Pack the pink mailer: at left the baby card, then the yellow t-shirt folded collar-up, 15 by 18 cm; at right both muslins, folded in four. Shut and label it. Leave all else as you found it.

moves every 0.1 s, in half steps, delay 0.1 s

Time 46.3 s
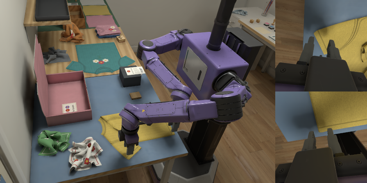C539 R559710439500600500471500596030e523648514 L506710404500600500471500596033e582621387

R498506502 L500506502
R499514504500500500497 L501514504
R498526509500500500497 L502526508
R498534509 L502534510
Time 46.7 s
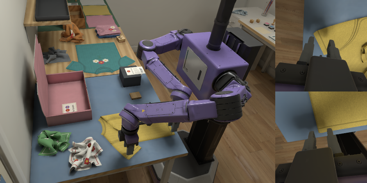C539 R559711439500600500471500596027e522649515 L506711404500600500471500596033e581622387

R498538511 L500538512
R500536508e497524505 L500534510
R499528506 L502528508
R498522502 L501522504
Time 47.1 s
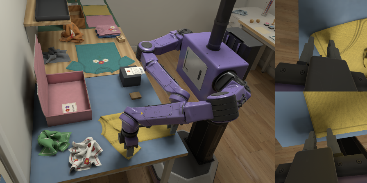C539 R558718441500600500471500596027e522653515 L506718406500600500471500596033e578624388

R500516500 L500518502
R500514500 L500514500
R500512500 L502510500
R500508500 L500508500
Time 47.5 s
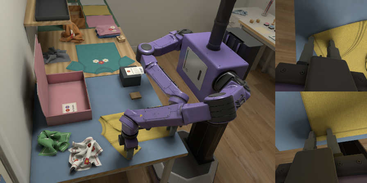C539 R558721441500600500471500596027e522654515 L507721406500600500471500596033e578625388

L500504500500500500497
hold
hold
hold
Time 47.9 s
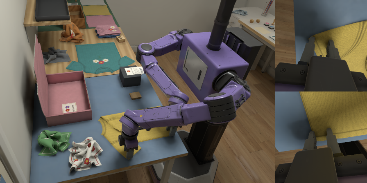C539 R558721441500600500471500596027e522654515 L507721407500600500471500596031e577625388

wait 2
R500504500500500500495 L500504498500500500497
R500504502 L500504500
R499504504500500500490 L498504502500500500495
R499504504500500500490 L499504504
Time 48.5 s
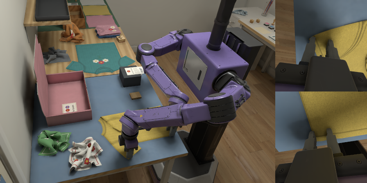C539 R558721441500600500471500596025e522654515 L507721407500600500471500596023e577625388

R499504504 L499504504500500500496
R499504504 L497504505
R497504505500500500495 L497504505500500500496
R497504505 L497504507
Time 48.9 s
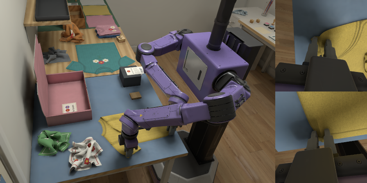C539 R558721442500600500471500596012e521653516 L506721407500600499471500596015e577625389

R497504505500500500497 L499504506502500500496
R497504505 L499504506
R499504504500500500497 L499504504500500500497
R499504504 L497504505500500500500
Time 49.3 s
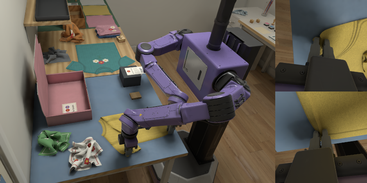C539 R558721442500600500471500596003e521653517 L506721408500600500471500596007e577625389

R497504507500500500503 L497504505500500500497
L497504507
R497504505
R497504505 L499504506
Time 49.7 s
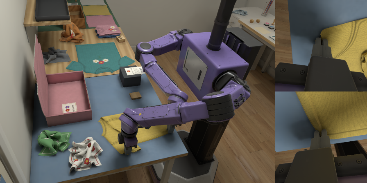C539 R558721443500600500471500596004e520653517 L506721409499600500471500596004e576624389

L499504504
R497504505 L499504504500500500490
hold
hold
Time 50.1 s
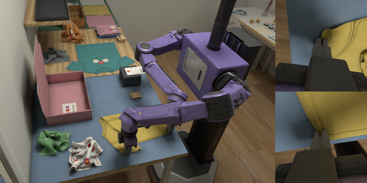C539 R558721444500600500471500596004e520653518 L506721410499600500471500596003e576624390

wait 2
R498502502496500499500e495512507 L498496502498500498500e498500500
R498498502493500497500 L498488502493500497500e495492507
R498496502489500496500 L499480504489500496500e491486514
R498492502487500497500 L497472507487500495500
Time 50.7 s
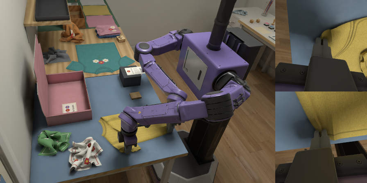C539 R557721444501600496471504596004e518655520 L505719410500600496471504596003e575623391

R499490504485500497500 L498468511485500495500
R499488506485500495500 L495466515485500495500
R500488508482500493500 L494468522483500495500
R498488509482500493500 L493468526482500493500
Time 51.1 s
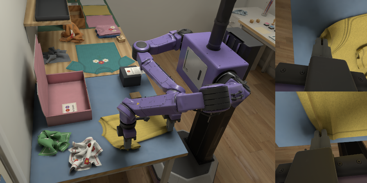C539 R557719445504599487471514595004e515656526 L505714412503599487471514595003e572618396

R496488511480500494500 L490468533480500494500
R497488513480500494495e481520547 L489470537480500494500
R495490513480500494500e480524553 L486472542478500494500
R495490515480500494500e483526555 L485476546478500492500
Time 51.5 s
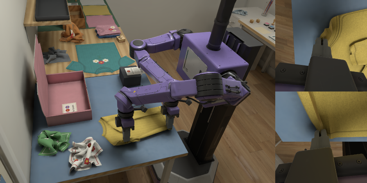C539 R557717447508596475472526592003e512659534 L503708419507597475472526592003e567614406

R495492517478500494500 L484482550478500492500e463496567
R496494519478500492500 L484486552478500492500e461502569
R493496518478500492500 L484492552478500494500
R493496518478500492500 L483496555478500494500
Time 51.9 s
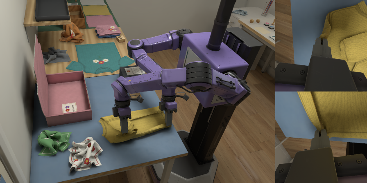C539 R556715450512592462473540588003e509664545 L500705428511592462473540588003e560613418

R495498517478500494500 L484502552478500494500
R495500517478500494500 L484508550478500494500
R495502515478500494500 L487514546480500494500
R495504513480500494500 L488516541480500494500
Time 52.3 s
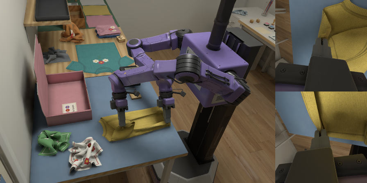C539 R554715453515585450475552582003e509669555 L497706437515585450475552582003e554617433

R498504513480500494500 L489518535480500494500
R498504511480500494500e510534551 L490520531480500494500e476544552
R498504509480500494500e514534548 L493524524483500495500e478546541
R497504507482500493500e513530542 L494524520483500495500e482546532
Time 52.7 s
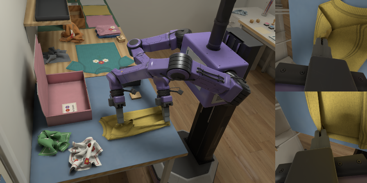C539 R554716455518578440477562575003e510674565 L496710443518578441477562575003e550624443

R499504504485500495500 L495522513485500495500e485544528
R500506502485500495500 L496520511485502495500e486544523
R500504502487500497500 L499518506487502497500e489536517
R500506502489500496500 L501518504489502498500e490532512
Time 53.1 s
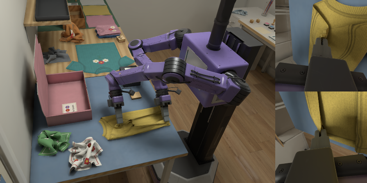C539 R554717456520572433479570569003e513678571 L495714445520572434479569569003e547632447

R500502500 L500510500494500499500e493520507
L500506500496500499500e498512502
hold
R500500500
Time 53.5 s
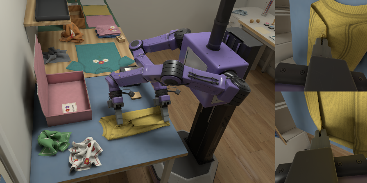C539 R554717456521570431479572567003e513679572 L495715445520570431480572567003e547634448

hold
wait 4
Re489472494
Re480448490
Re474432485
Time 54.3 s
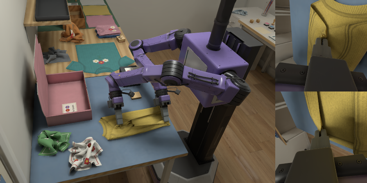C539 R554717456521570431479572567003e512675571 L495715445520570431479572566003e547634448

Re476430484
Re482438483
hold
hold
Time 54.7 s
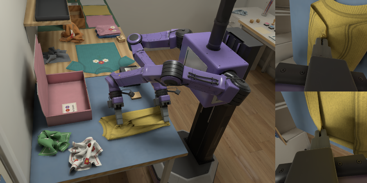C539 R554717456521570431479572567003e508665569 L495715445521570431479572566003e547634448

hold
hold
L499500504
L498500509e498510498
L496500511e498514498
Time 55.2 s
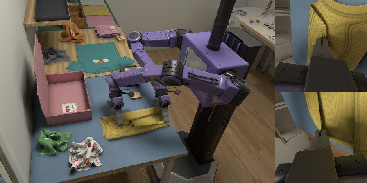C539 R554717456521570432479572567003e508664569 L495715445520570431479572566003e547635448

L496500511e497516495
L497500513e498514498
L497500513e498512502
Le498510502
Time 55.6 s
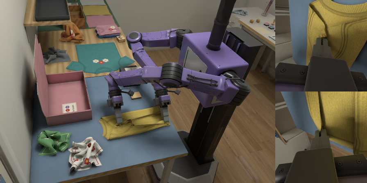C539 R554717456521570432479572567003e508664569 L494715448521570431479572567003e546638448

hold
hold
hold
hold
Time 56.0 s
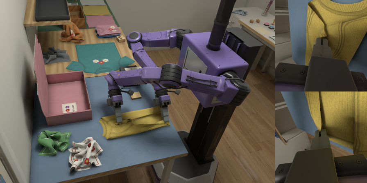C539 R554717456521570432479572567003e508664569 L494715448520570431479572566003e546638448

R500498500500500500510 L502498500500500500510
R500498498500500500508 L502496500500500500509
R502498498 L502496498e498502490
R502498498500500500504 L500496498500500500506
R502496498 L500496498
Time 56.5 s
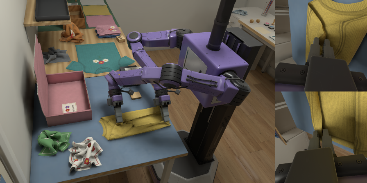C539 R554717456521570432479572567011e508664568 L494715448520570431479572566012e546638446

L500496498
hold
hold
hold
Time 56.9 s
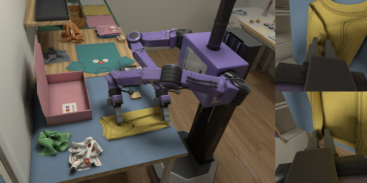C539 R554716455521570432479572567016e508664568 L494714448521570431480572566018e546638446

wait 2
R500500502504500501500 L500500502506500501500
R499502504511500504500 L501502504513500503500
R497502507520500506500 L499504506522500506500
R498504509528500509500 L498504509528500509500
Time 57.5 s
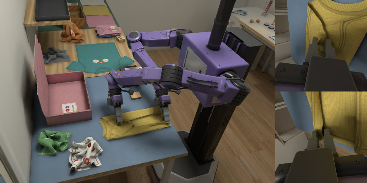C539 R554717456520574436478567571016e507661566 L494715448519574436478567571018e546636443

R497504513535500511500 L497504513535500511500
R497504515539500512500 L495504515537500513500
R495504515537500513500 L493502518537500513500e510486439
R495504515535500511500 L494504520535500511500
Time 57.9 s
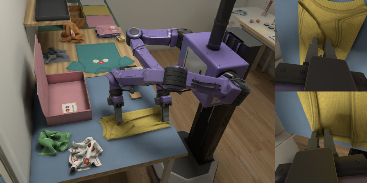C539 R553717458514587454474548584016e506651556 L493715451514587453474548584018e548632433

R494504520531500510500 L492502522533500510500
R494502522530500508500 L491504526530500508500
R493502524528500509500 L490502531528500509500
R493502524528500509500 L492502530526500509500
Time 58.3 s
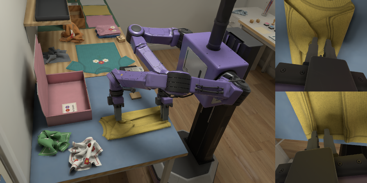C539 R552718462509595471472530591016e508643549 L491716456509595471472530591018e550631426

R491502526528500509500 L492502530526500509500
R491498526526498509504e511474473 L493498528526502509504e509508463
R492482530526490509500e510470480 L497482527528508507500
R492466530526482509500e511462485 L503464524528516507503
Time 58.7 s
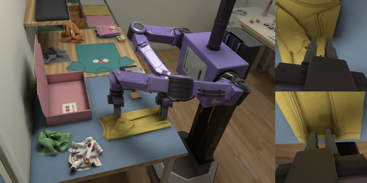C539 R550717467504599487469513594020e509637544 L490715461503599487473513595022e551632420

R491454528522478510500e512458489 L506452521524522505500
R495456524518478509500e511466494 L509454516517522505500
R497470515e507478496 L506468511511516502500
R497488507506492501503
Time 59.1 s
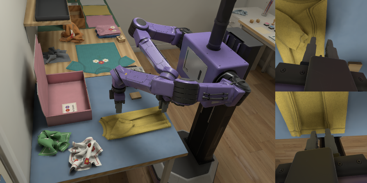C539 R549710471500600499457501590020e511631543 L492708464499600499485501599025e554630413

R498498502502498500500
hold
R500500500
hold
